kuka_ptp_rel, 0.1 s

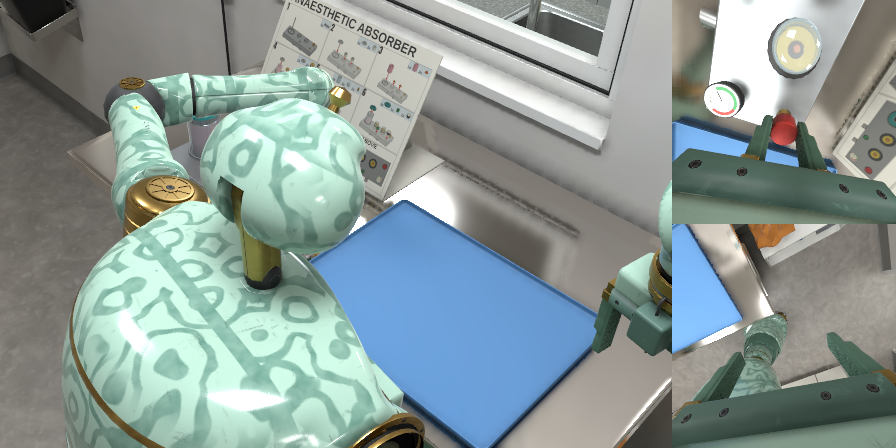R joints 141 61 -95 118 -109 141 -170, 331 -279 361, 0 0 -100, -5 -100 0, 110. L joints 82 78 -82 99 118 -102 159, 428 467 80, 0 1 -100, 96 28 0, 31. Torso joints 356. Base. Camera -208 -497 993, 44 61 -66, 81 -58 0

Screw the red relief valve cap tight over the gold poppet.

L: PTP_REL {A1 -0.31, A2 0.02, A3 -0.07, A4 0.04, A5 -0.34, A6 0.48, A7 -0.18}
L: GRIP(19.5)
